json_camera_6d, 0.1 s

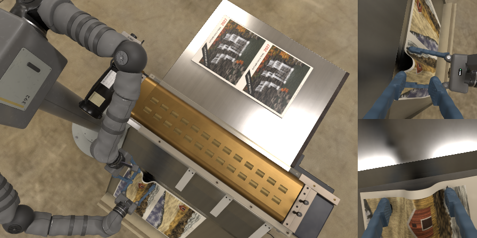R -173 306 1142, 50 -60 62, 82 57 -11, 94. L -201 245 1006, 24 55 80, -56 75 -35, 40. Camera 1889, 0 -19 -98
{"right": {"position": [-0.173, 0.306, 1.142], "rotation": [0.287, -0.560, -0.777, 0.815, 0.569, -0.109], "gripper": 0.094}, "left": {"position": [-0.201, 0.245, 1.006], "rotation": [0.789, 0.365, -0.494, -0.563, 0.751, -0.345], "gripper": 0.040}}

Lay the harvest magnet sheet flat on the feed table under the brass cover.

{"right": {"position": [-0.168, 0.292, 1.155], "rotation": [0.279, -0.556, -0.783, 0.816, 0.567, -0.112], "gripper": 0.091}, "left": {"position": [-0.195, 0.251, 1.019], "rotation": [0.790, 0.366, -0.493, -0.563, 0.750, -0.346], "gripper": 0.040}}
